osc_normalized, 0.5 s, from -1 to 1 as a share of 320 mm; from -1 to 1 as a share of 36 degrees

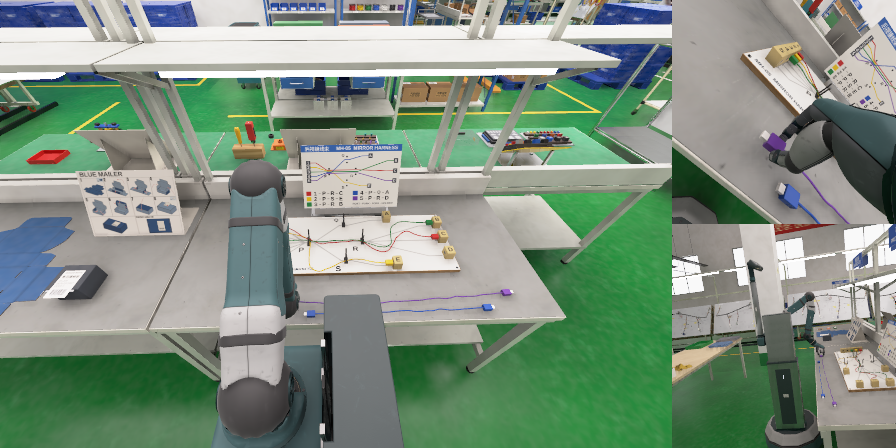R 86 -342 865, -2 0 -100, 6 -100 0, 6, tips 15 33 124, 16 63 125, 7 44 64. Base. Head -92 46. Camera -62 92 1709, -2 -70 -72, -100 3 0

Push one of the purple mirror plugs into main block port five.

[-0.002, -0.229, 0.174, -0.003, -0.017, -0.031, 1.00, 0.000, 0.000, 0.000, 0.000, 0.000, 0.000, 0.000, 0.003, -0.002, 0.000, 0.000, 0.000, 0.000, 0.000]
